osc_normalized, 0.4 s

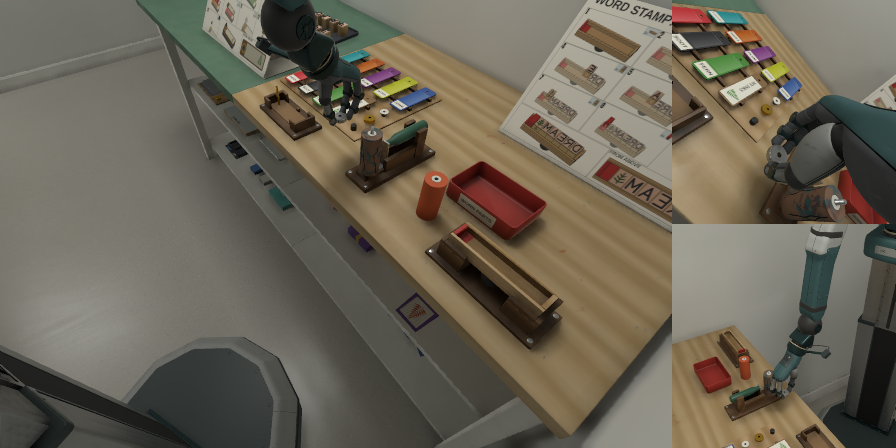R 574 -146 102, -1 0 -100, 95 -30 -1, 20, tips 15 29 124, 24 64 125, 6 65 125. Base. Camera 44 -433 502, 55 31 -78, 48 -88 -1

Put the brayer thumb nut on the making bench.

[0.001, 0.000, -0.428, 0.000, 0.000, 0.000, 0.89, 0.000, 0.000, 0.000, 0.000, 0.000, 0.000, 0.000, 0.000, 0.000, 0.000, 0.000, 0.000]
